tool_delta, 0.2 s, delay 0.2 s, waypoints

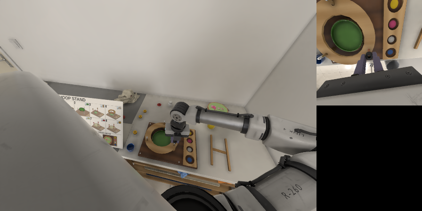R 91 528 292, 1 100 0, 100 -1 -8, 20. Base. Camera 649, 0 68 73, 100 0 0

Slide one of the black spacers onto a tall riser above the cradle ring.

R501499506500500501480 B499500500
